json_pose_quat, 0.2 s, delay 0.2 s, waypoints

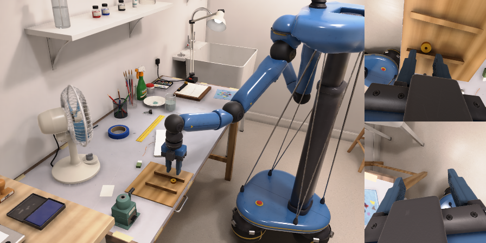R 364 -410 861, 36 -24 -90, -80 -57 -16, 80. L 251 792 836, 0 0 -100, 96 28 0, 33. Base. Camera -415 1626 1660, 53 -70 -48, -79 -61 2
{"right": {"position": [0.364, -0.410, 0.861], "rotation": [0.023, 0.859, -0.461, 0.221], "gripper": 0.080}, "left": {"position": [0.251, 0.792, 0.836], "rotation": [0.001, 0.600, 0.800, -0.001], "gripper": 0.033}, "base": [0.000, 0.000, 0.000]}

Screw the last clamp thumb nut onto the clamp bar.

{"right": {"rotation": [0.019, 0.859, -0.460, 0.223], "gripper": 0.081}, "left": {"position": [0.251, 0.792, 0.829], "rotation": [-0.002, 0.607, 0.795, 0.001]}}
